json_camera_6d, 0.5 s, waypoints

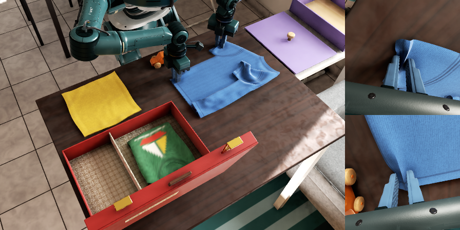R 14 -145 1231, 0 60 80, 50 69 -51, 16. L 198 -296 1341, 0 59 81, 88 39 -28, 13. Base. Camera 924, 0 -59 -81
{"right": {"position": [0.014, -0.145, 1.231], "rotation": [0.864, -0.402, 0.303, 0.504, 0.694, -0.515], "gripper": 0.016}, "left": {"position": [0.198, -0.296, 1.341], "rotation": [0.476, -0.711, 0.518, 0.880, 0.385, -0.280], "gripper": 0.013}, "base": [0.000, 0.000, 0.000]}

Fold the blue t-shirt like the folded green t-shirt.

{"right": {"position": [0.017, -0.138, 1.232], "rotation": [0.864, -0.402, 0.303, 0.503, 0.697, -0.511], "gripper": 0.006}, "left": {"position": [0.205, -0.292, 1.342], "rotation": [0.476, -0.713, 0.515, 0.880, 0.380, -0.286], "gripper": 0.006}, "base": [0.000, 0.000, 0.000]}
